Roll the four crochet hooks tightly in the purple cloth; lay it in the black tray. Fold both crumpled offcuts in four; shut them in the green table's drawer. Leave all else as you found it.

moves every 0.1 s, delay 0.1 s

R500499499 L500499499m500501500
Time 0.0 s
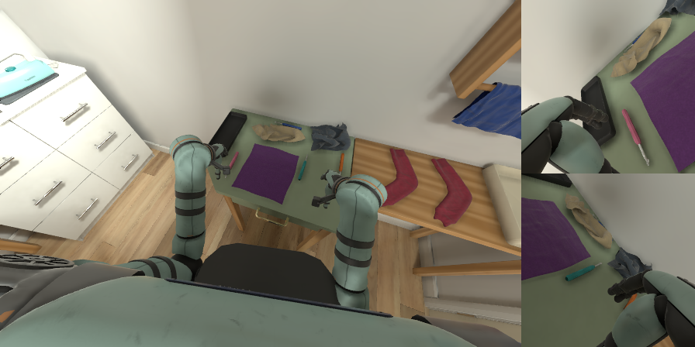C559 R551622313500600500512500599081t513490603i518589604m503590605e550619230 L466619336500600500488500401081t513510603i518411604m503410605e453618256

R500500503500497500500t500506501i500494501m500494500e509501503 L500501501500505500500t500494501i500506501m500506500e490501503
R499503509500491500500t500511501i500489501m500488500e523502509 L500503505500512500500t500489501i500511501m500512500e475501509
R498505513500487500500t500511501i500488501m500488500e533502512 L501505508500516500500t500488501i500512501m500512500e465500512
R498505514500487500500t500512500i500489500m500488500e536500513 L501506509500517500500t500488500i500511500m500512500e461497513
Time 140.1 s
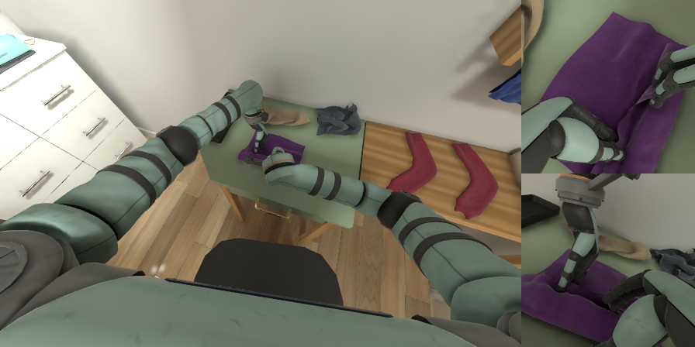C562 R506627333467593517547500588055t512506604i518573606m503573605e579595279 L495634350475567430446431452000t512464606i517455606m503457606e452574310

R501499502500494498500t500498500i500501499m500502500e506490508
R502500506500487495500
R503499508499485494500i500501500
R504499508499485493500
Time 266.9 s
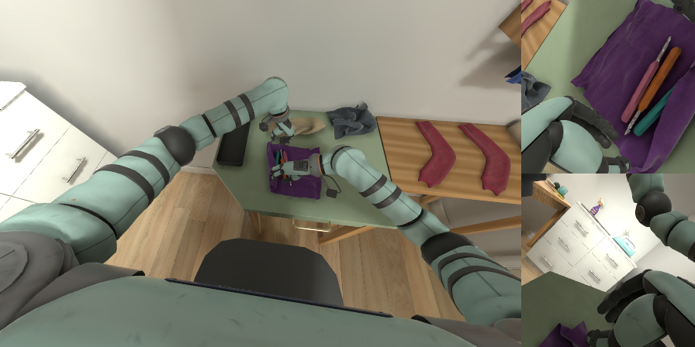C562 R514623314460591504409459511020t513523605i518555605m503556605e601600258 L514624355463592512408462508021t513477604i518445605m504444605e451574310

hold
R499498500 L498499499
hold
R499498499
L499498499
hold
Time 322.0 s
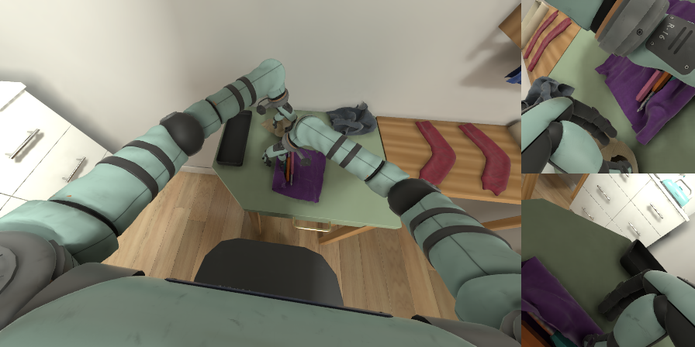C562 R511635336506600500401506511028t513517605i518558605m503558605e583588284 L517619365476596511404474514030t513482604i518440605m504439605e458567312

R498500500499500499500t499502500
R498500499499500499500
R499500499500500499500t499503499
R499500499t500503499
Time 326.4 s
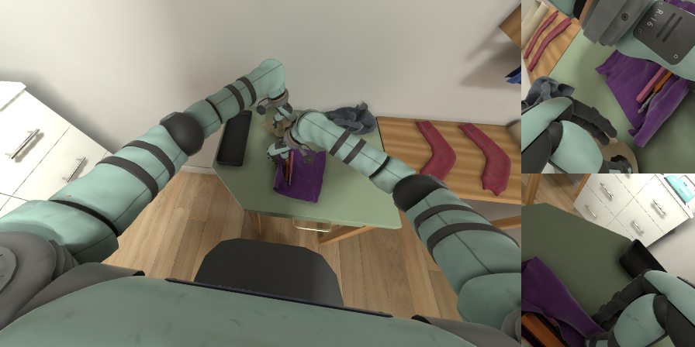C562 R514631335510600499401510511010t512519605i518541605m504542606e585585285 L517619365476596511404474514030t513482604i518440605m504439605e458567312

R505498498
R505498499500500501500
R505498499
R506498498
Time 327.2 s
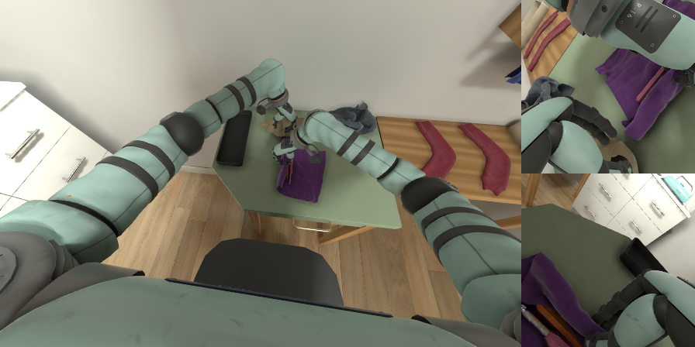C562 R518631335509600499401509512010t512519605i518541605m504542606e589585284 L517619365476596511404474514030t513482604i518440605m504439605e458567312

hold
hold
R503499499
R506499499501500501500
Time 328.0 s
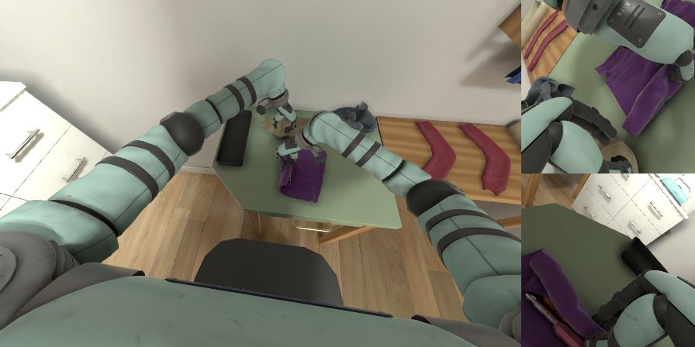C562 R521631335507600499401507512010t512519605i518541605m504542606e591585282 L517619365476596511404474514030t513482604i518440605m504439605e458567312

R500501499
hold
hold
R500499499
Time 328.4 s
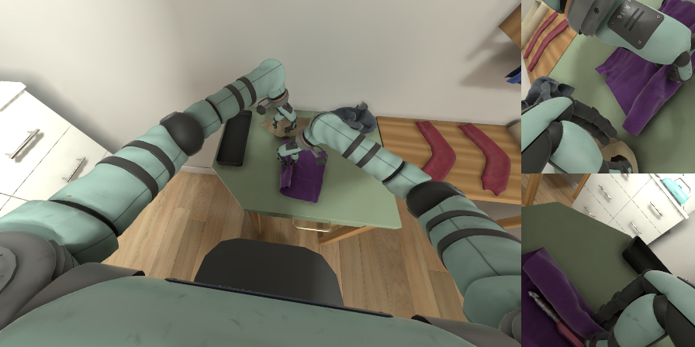C562 R522632335507600499401507512010t512519605i518541605m504542606e592585282 L517619365476596511404474514030t513482604i518440605m504439605e458567312

hold
hold
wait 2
R500499499
R500500499
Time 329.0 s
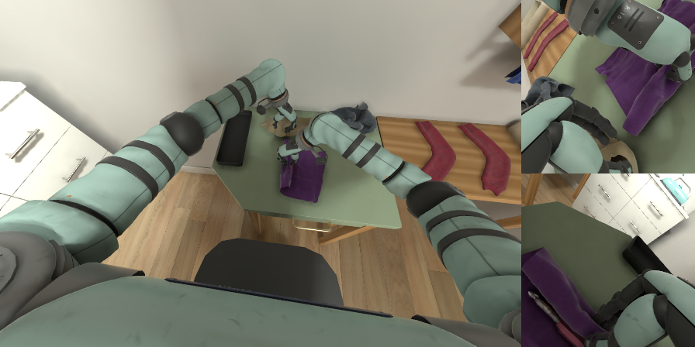C562 R522632335507600499401507512010t512519605i518541605m504542606e592586282 L517619365476596511404474514030t513482604i518440605m504439605e458567312

R500501499
hold
hold
hold
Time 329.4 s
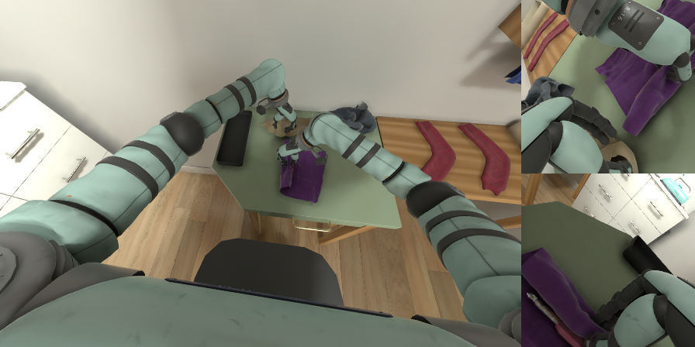C562 R522632335507600499401507512010t512519605i518541605m504542606e592586282 L517619365476596511404474514030t513482604i518440605m504439605e458567312

Rt498493500i499503501m500503500
Rt498492500
Rt499491500
Rt499492500i500503501m500503500
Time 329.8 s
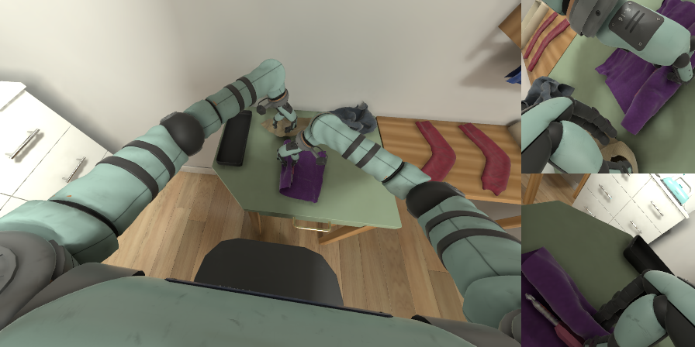C562 R522632335507600499401507512017t510514605i517543606m504544606e591586282 L517619365476596511404474514030t513482604i518440605m504439605e458567312

Rt500498500m500503500
R500499499t500502500m500503500
Ri500503501m500503500
Rm500503500
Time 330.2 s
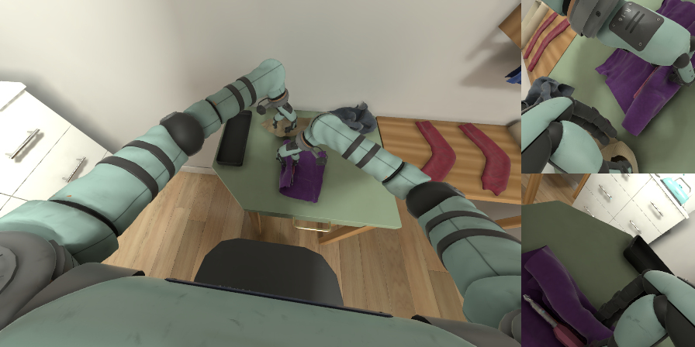C562 R522632335507600499401507512022t510511605i517544606m504547606e591586282 L517619365476596511404474514030t513482604i518440605m504439605e458567312

Rt501502500m500503500
Rm500503500
Rm500503500
Rm500503500
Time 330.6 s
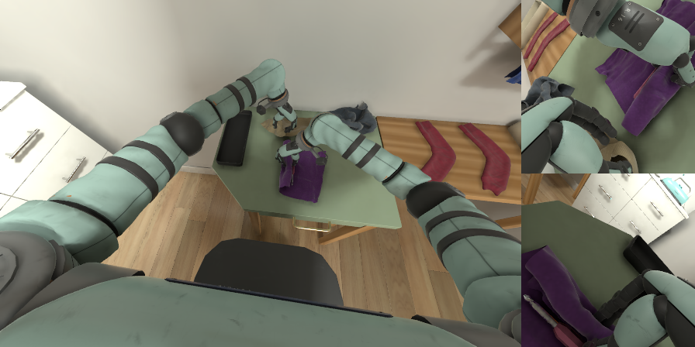C562 R522632335507600499401507512022t511513605i517545606m504551605e591586282 L517619365476596511404474514030t513482604i518440605m504439605e458567312

R499498499i500503501m500503500
R499494499501500501500m500503500
R498490499m500503500
R498487499500500501500i500503501m500503500
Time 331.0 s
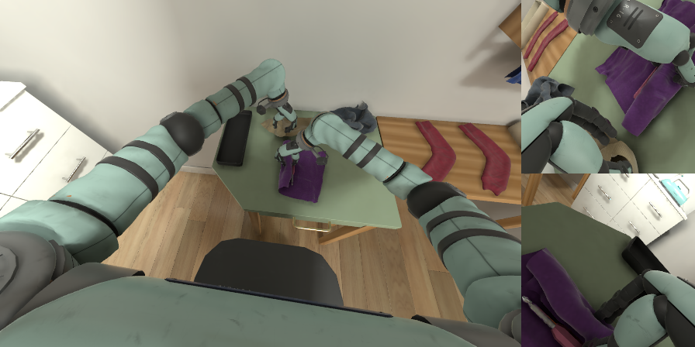C562 R522631334506600500401506512025t511513605i517547607m504554605e592586282 L517619365476596511404474514030t513482604i518440605m504439605e458567312

R499486499500500501500t500501499
R505487495501500504500i500503500
R513487490501501507500i500503500
R516488488501501508500
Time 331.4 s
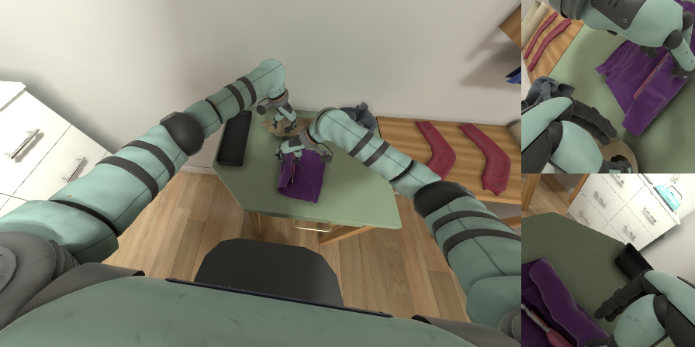C562 R523626333502600500401502512026t511514604i517550607m504556605e595584281 L517619365476596511404474514030t513482604i518440605m504439605e458567312

R516488488501501508500i500503500
R515492485501501507500i500503500
R514496482500501506500
R512498480500501506500i500503500
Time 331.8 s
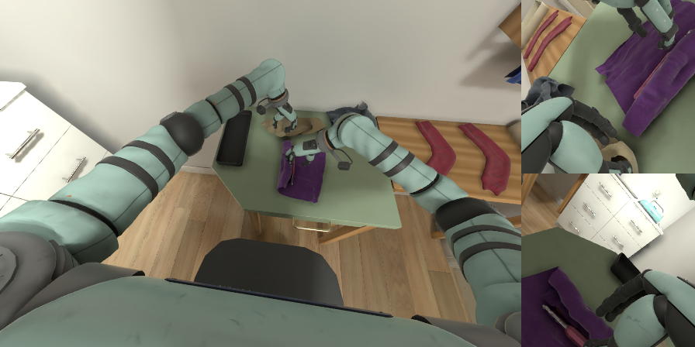C562 R530622328490600502401490514028t511514604i517553607m504556605e604586273 L517619365476596511404474514030t513482604i518440605m504439605e457567312

R512498480501502506500
R513498480501502506500i501503500
R512498482501501505500
R507498489500500503500i500503500e505505486
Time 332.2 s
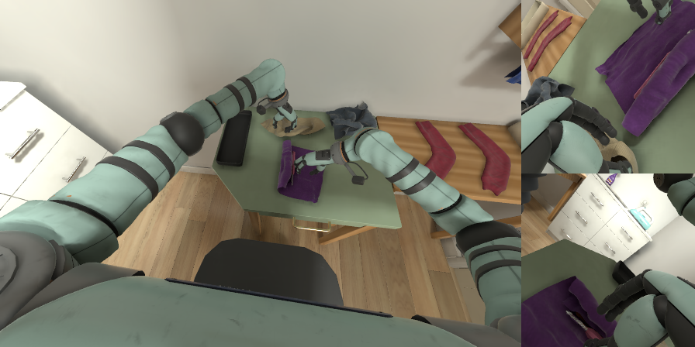C562 R535622320481598504403481516030t511514604i518556607m504556605e611588262 L517619365476596511404474514030t513482604i518440605m504439605e458567312

Ri500503500
R499499499500500500500
Ri500502500
hold
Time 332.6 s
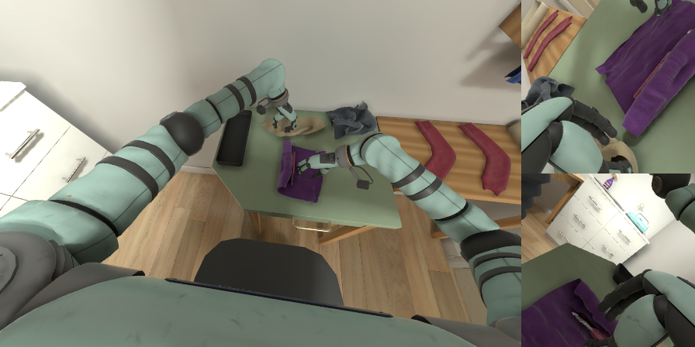C562 R537621318480598504404479516031t511514604i518559607m504556605e613589258 L517619365476596511404474514030t513482604i518440605m504439605e458567312

R499498499 L499497499
Re502503504 L499497499e499501504
R499498499e504506505 Le495506506
R499497500e505508507 L499498499e494511508
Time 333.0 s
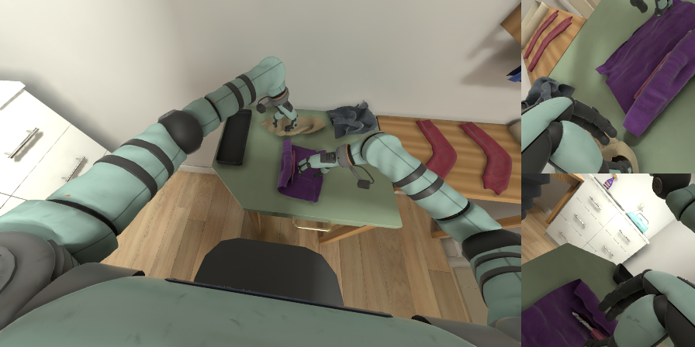C562 R536620317480598504404479516032t511514604i518560607m504556605e613588258 L517617365475596511405474514030t513482604i518440605m504439605e457565312

Re506508508 Le494512508
Re507510509 Le493515510
Re508511510 L499496498e492516511
Re508512511 Le493516512
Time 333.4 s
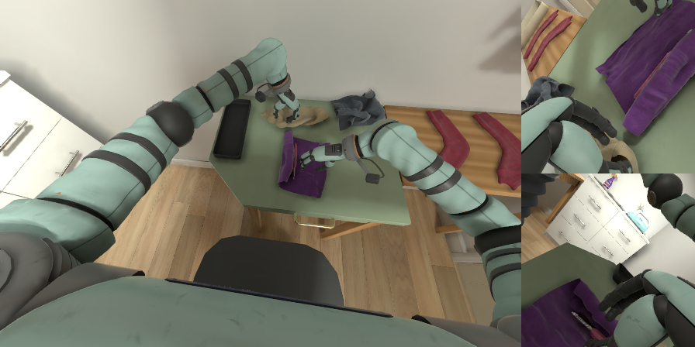C565 R536611313480598504404479516032t511514604i518560607m504556605e615583256 L517609360475596511404474514030t513482604i518440605m504439605e453563312

Re508512512 Le494515512
Re508512512 L499498499e495515512
R499498499e507511512 Le496514512
Re506510511 Le497513511
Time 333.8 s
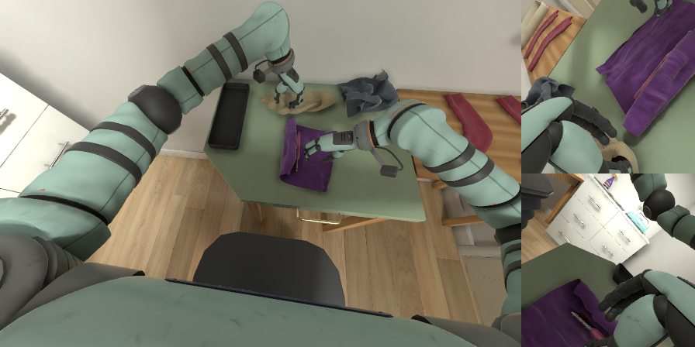C568 R535600307480598504404479516032t511514604i518560607m504556605e618577255 L516598354476596511404474514030t513482604i518440605m504439605e448559311

Re505510510 L499498499e498512510
R499499499e504508509 L499499499e499509508
Re503507507 Le500508506
L498499499
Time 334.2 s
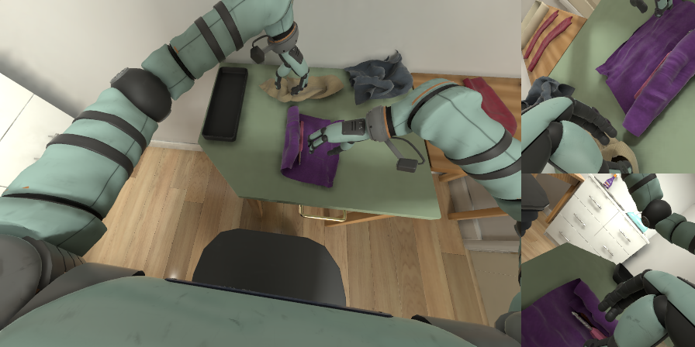C570 R535591302480598504403479516032t511514604i518560607m504556605e620572255 L515589350476596511404474514030t513482604i518440605m504439605e445555310

hold
hold
hold
hold
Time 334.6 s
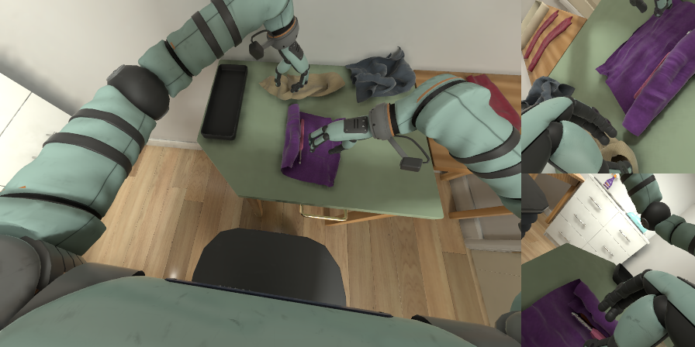C570 R534590302480598504403479516032t511514604i518560607m504556605e621572255 L515588349476596511404474514030t513482604i518440605m504439605e445555311

R504502497499501498500t502502500i500497498m500501500 L512501494499501497500i500501500m500501500
R508504495499502497500t502506500 L525501488497502495500t500497500i500502500
R510504494499502496500 L529501486497502494500t500493499i500504499m500502499
R510504494499502495500t501505500 L530501485497502493500t500499500i500501500m500501500
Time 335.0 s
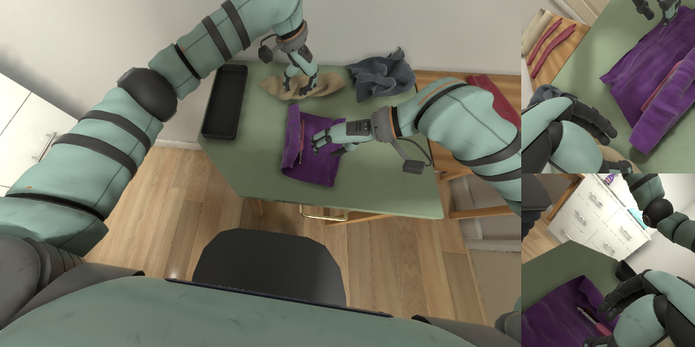C570 R537592301483598503403482518028t512517604i518557605m504557605e622571254 L522588346480598509404479516028t513481604i518441605m504440605e448556310

R510504494499502495500i500498500m500499500 L529501486497502493500i500499500
R510504494499503495500t501506499i500495499m500497499 L528502486498502493500t500503501
R509503494499503496500t500501500i500499500m500499500 L528504483498501494500
R509504494498502496500i500502500m500501500 L528507480498500495500
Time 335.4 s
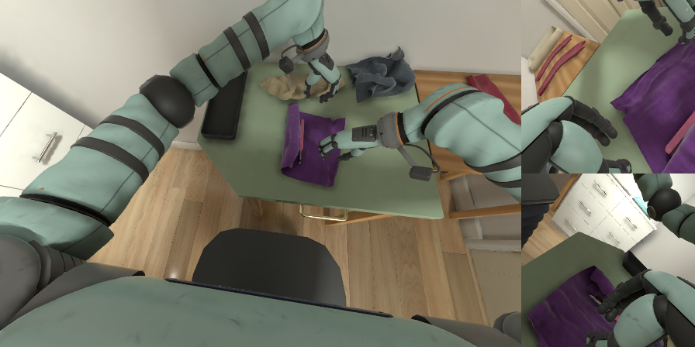C570 R542594298490599502403490522020t513523604i518554605m504556605e625568251 L536590340490599505403489520027t513480604i518441605m504441605e456558309

R509504494498502495500 L528508479497500495500
R509503495499502495500 L528508480497500495500
R509503495499502496500 L528508480498500496500
R509503495499502496500 L526507481498500496500
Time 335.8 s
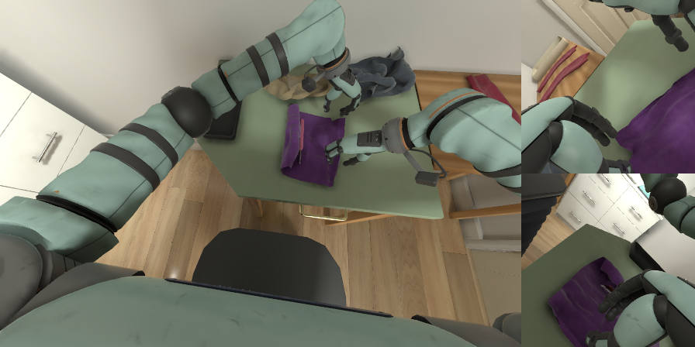C570 R547596296496600500403496525023t513522604i518557605m504557605e627565248 L549594332497600501402497520028t513481605i518441605m504441605e464562306

R505502496 L515504488
L504500495
R499499499500500499500
hold
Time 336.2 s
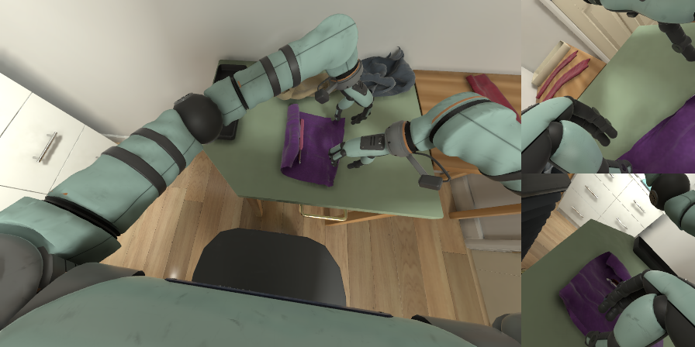C570 R549597295499600500404499526023t513522604i518557605m504557605e628563247 L555596328499600500402500520028t513481605i518441605m504441605e468564303

hold
L499503499
L500508499
L500510499
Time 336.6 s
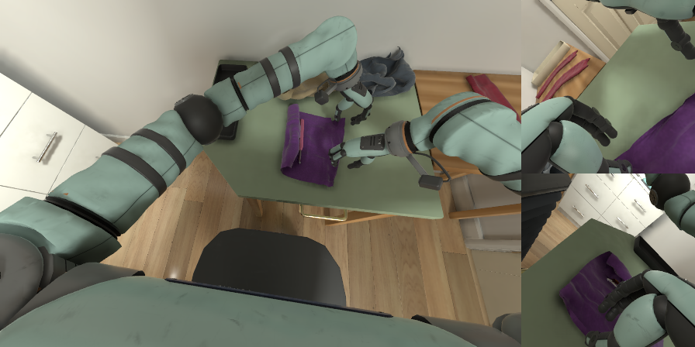C570 R549597295500600500404500526023t513522604i518557605m504557605e628563247 L555597328500600500402500520028t513481605i518441605m504441605e469564303

L499510499
L499508499
L499505499
L499504499
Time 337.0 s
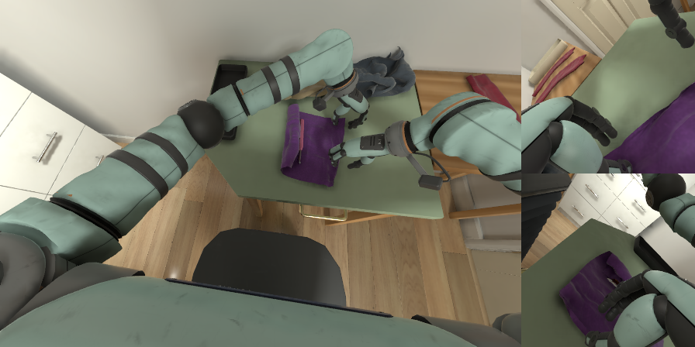C570 R549597295500600500404500526023t513522604i518557605m504557605e628563247 L556602328500600500402500520028t513481605i518441605m504441605e469566302

L499505499
L499505499
L499504499
L499502499
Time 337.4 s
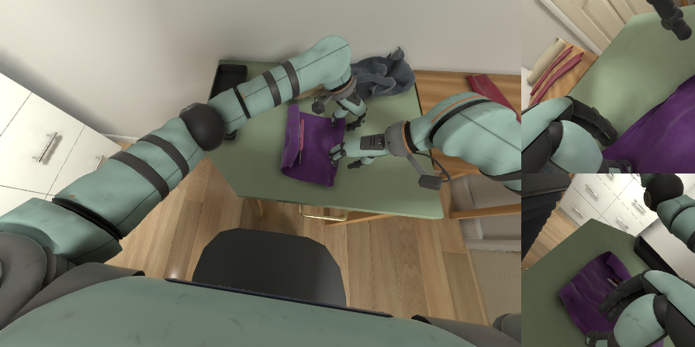C570 R549597295500600500404500526023t513522604i518557605m504557605e628563247 L556604328500600500402500520028t513481605i518441605m504441605e469568301

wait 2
Lt500499500
Lt500494500i500504500m500505500
L498499499501500501500
L498499499501500502500i500504500m500505500
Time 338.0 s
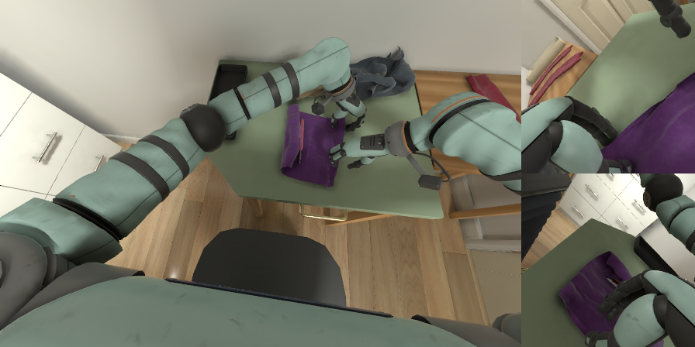C570 R549597295500600500404500526023t513522604i518557605m504557605e628563247 L556605328499600500402500520026t513480605i518441605m504442605e470568301

L499500499500500502500t500495500i500504500m500505500
Lt500495500i500504500m500505500
L498499499t500495500i500504500m500505500
Lt500495500i500504500m500505500
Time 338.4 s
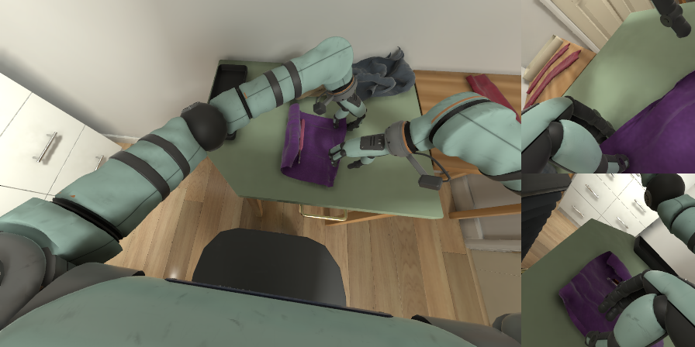C570 R549597295500600500404500526023t513522604i518557605m504557605e628563247 L556605328497600500402497520014t513474605i517446605m504448605e470567301

Lt500495500i500504500m500505500
L498500499t500494500i500505500m500505500
L498500499t500494500i500505500m500505500
Lt500493500i500505500m500505500
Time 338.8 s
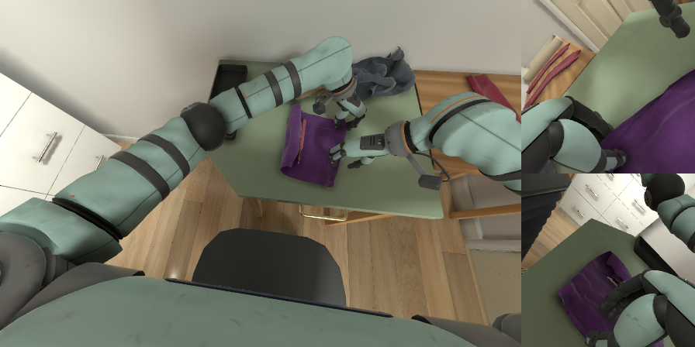C570 R549597295500600500404500526023t513522604i518557605m504557605e628563247 L555605328497600500402497520004t513469605i517451605m504454605e470567301

Lt500492499i500505500m500505500
Lt500492499i500505500m500505500
L498500499t500496499i500506499
Li500507498
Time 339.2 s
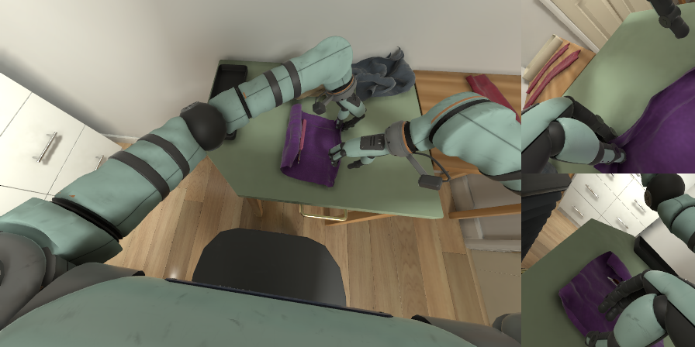C570 R549597295500600500404500526023t513522604i518557605m504557605e628563247 L555605328497600500402497520000t513467606i518455606m504458606e470567302

Lt500488497i500505498m500503498
L497500500t501483495i499507497m500504497
Lt501480494i499509497m500505497
hold
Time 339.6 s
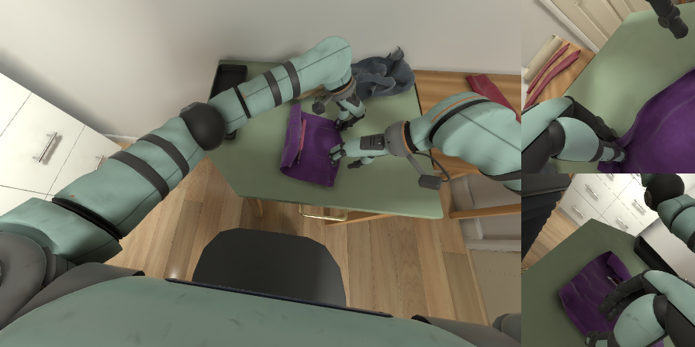C570 R549597295500600500404500526023t513522604i518557605m504557605e628563247 L555605328497600500402497520000t513466606i518455606m504460606e469567302

L499500499
hold
hold
L498497499
L497495499
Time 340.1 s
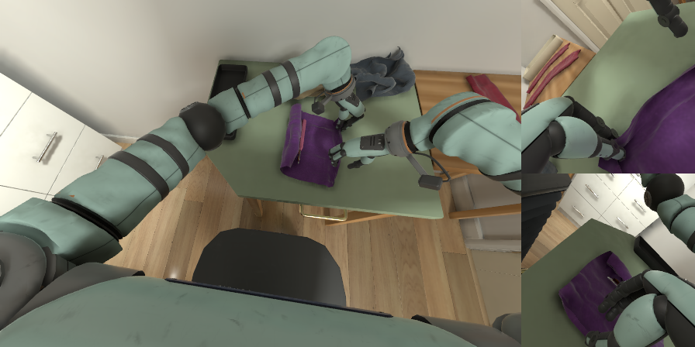C570 R549597295500600500404500526023t513522604i518557605m504557605e628563247 L555605328497600500402497520000t514465606i519455606m503461605e469567302

L497493499
L496492499
L496490499
L496488499
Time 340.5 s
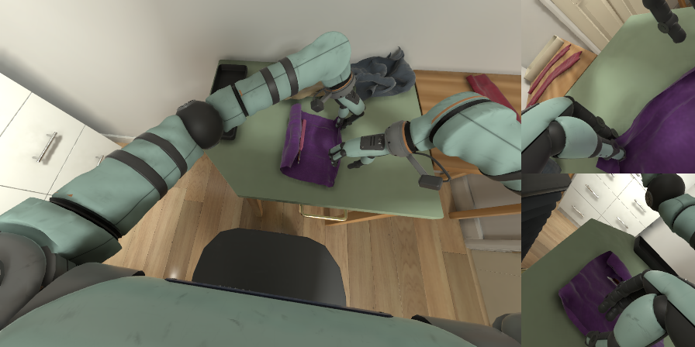C570 R549597295500600500404500526023t513522604i518557605m504557605e628563247 L554603328497600500402497520000t514465606i519455606m503461605e468567302

L496488500
L496488500
L496488499
L496489499
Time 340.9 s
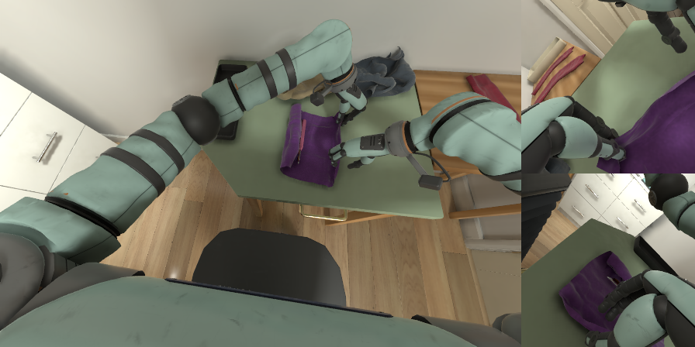C570 R549597295500600500404500526023t513522604i518557605m504557605e628563247 L552598328497600500402497520000t514465606i519455606m503461605e467565303

L497493499
hold
L499498499
hold
R499499499500500501500
R499501500501499505500 L498497499
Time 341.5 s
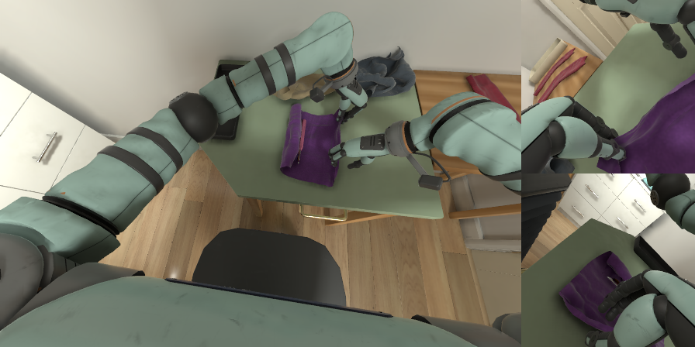C570 R549597295500600500404500526023t513522604i518557605m504557605e628563247 L552596328497600500402497520000t514465606i519455606m503461605e466564304

R499504500503497509500 L497495499
R499506499503495510500e499520486 L496494499
R498505499503495510500 L496494499
R498504500502497510500 L497495500
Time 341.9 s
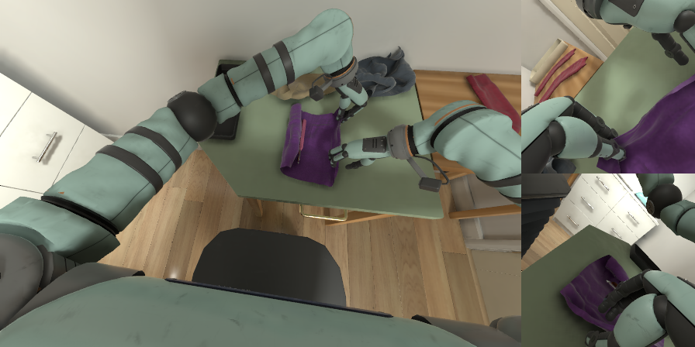C570 R548599295489599502403488522023t513522604i518557605m504557605e628568242 L551594328497600500402497520000t514465606i519455606m503461605e465563305

R499503499502499508500 L497494500
R499503498502499507500 L496494499
R499503499502499507500 L496494499
R499503500502499507500 L497495500
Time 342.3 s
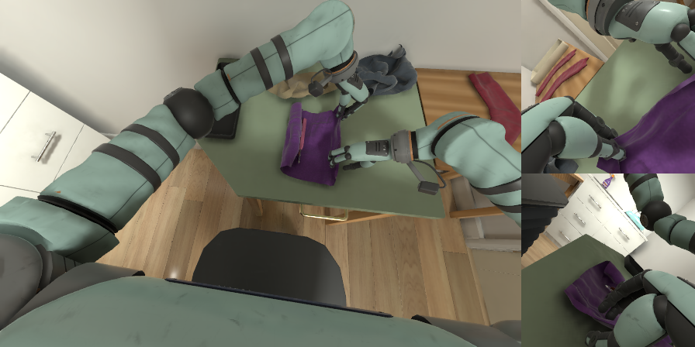C570 R548600295475597504405475518023t513522604i518557605m504557605e627573236 L550592328497600500402497520000t514465606i519455606m503461605e464563305

R499503499501500507500 L497495500
hold
hold
R499498499500500500500
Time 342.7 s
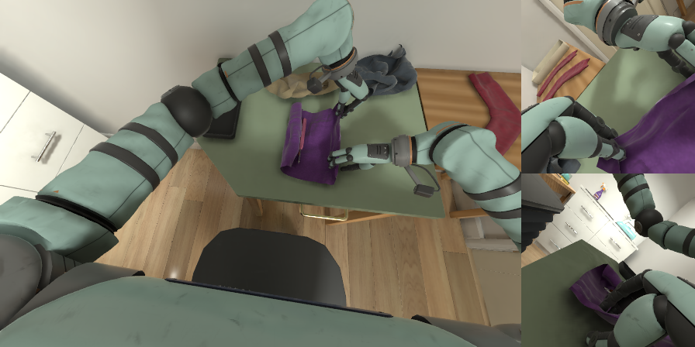C570 R547602295466594506408466517023t513522604i518557605m504557605e626577232 L549591328497600500402497520000t514465606i519455606m503461605e464562306

hold
Rt500502500i500498500m500497500
R498498499t500505500i500496500m500495500
R497498499
R497498500t500504500i500496500m500495500
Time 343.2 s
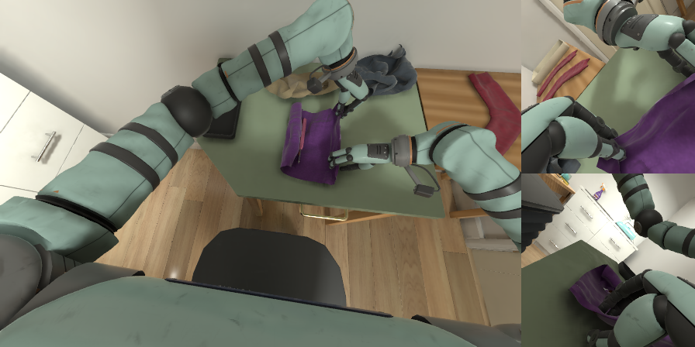C570 R547602295466594506408466518018t513524604i518555605m504554605e626577232 L549591328497600500402497520000t514465606i519455606m503461605e464562306

R497498500t500504500i500496500m500495500
R497498499i500496500m500495500
R497497499t500504500i500496500m500495500
R497497499t500504500i500496500m500495500
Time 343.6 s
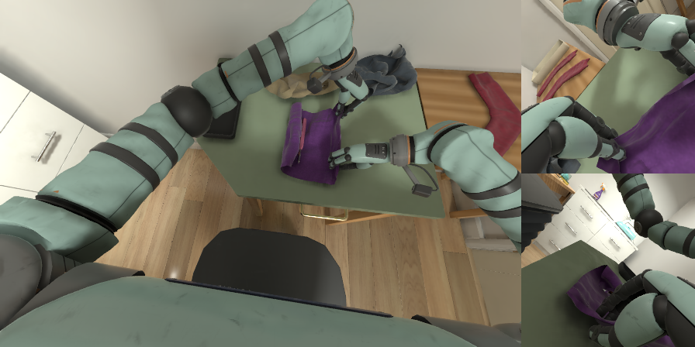C570 R546601295466594506408466518008t513529604i518550605m504548605e625577233 L549591328497600500402497520000t514465606i519455606m503461605e464562306

R497498500t500504500i500496500m500495500
R497498500t499504500i500495500m500495500
R497498499t499504500i500495500m500495500
R497498499t500504500i500495500m500495500
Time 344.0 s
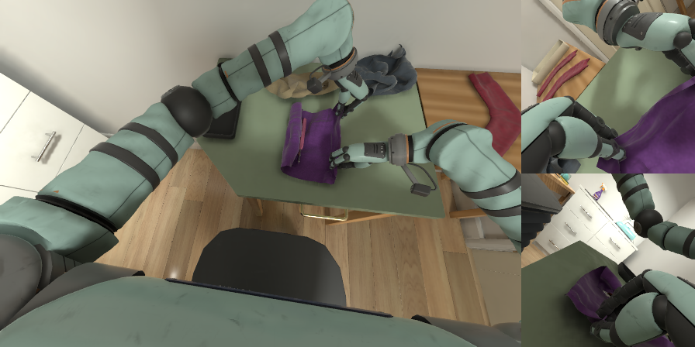C570 R545601295466594506408466518000t513533604i518545605m504543606e625577234 L549591328497600500402497520000t514465606i519455606m503461605e464562306

Rt500505500i500494499
Rt500507500i500493498
Rt501506498i500496498m500496498
Rt501511496i499493497m500494497
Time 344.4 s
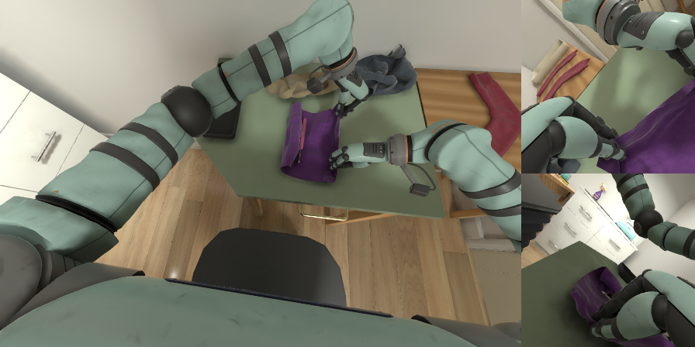C570 R545601295466594506408466517000t512533606i518542606m504541607e625577234 L549591328497600500402497520000t514465606i519455606m503461605e464562306

Rt502515494i498491496m500493496
Rt502517494
hold
hold
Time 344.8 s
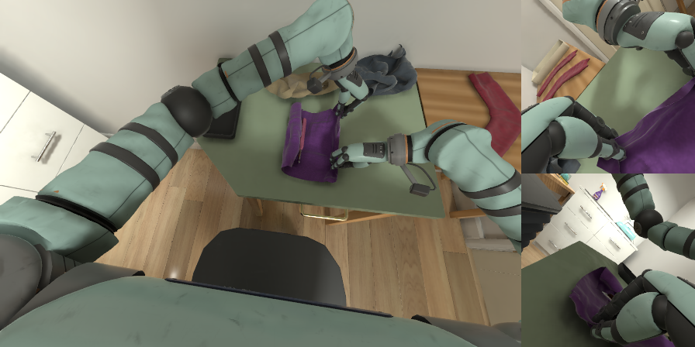C570 R545601295466594506408466517000t511532606i517540605m503539606e625577234 L549591328497600500402497520000t514465606i519455606m503461605e464562306

hold
R497491499500500499500 L495496499
R494483500500500497500 L490493500500500499500
R492481500500500496500 L488492500500500498500
R491481500499500497500 L488492500500500497500
